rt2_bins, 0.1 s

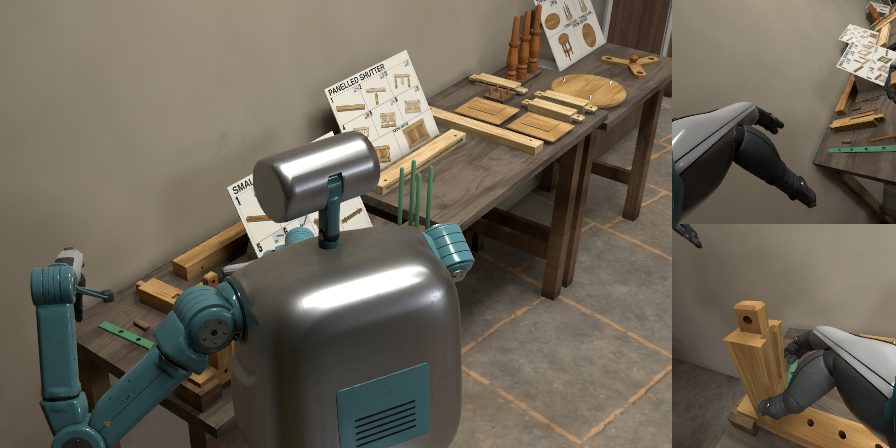R 387 113 189, -30 62 -72, 90 44 0, 73, tips 15 3 124, 22 91 125, 4 91 126. L 360 405 352, 41 -10 -91, -87 23 -42, 96, tips 15 12 123, 21 -106 124, 4 -106 125. Base. Camera -1162 591 1387, 77 -37 -52, -44 -90 0

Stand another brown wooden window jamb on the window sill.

0 129 125 131 128 128 128 59 128 128 128 128 128 128 128 128 128 128 128 128 128 128 128 0 128 128 128 128 128 128 128 128 128 128 128 128
